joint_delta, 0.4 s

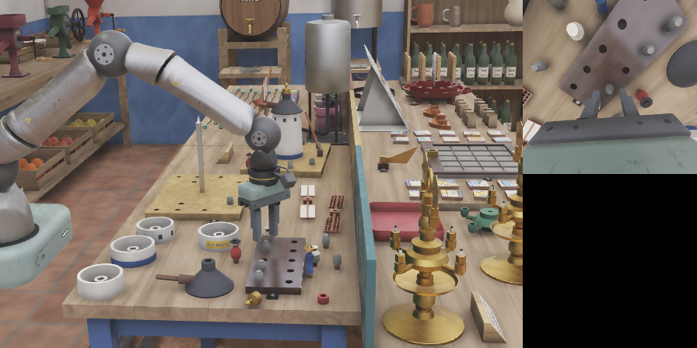R joints -6 44 -11 80 10 57 36, 651 -13 58, 0 0 -100, -69 -72 0, 36. Torso joints 452. Base. Camera 795 -1416 647, -10 95 -31, 99 10 -3

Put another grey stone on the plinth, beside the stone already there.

R502520503507503473497500 B500500500
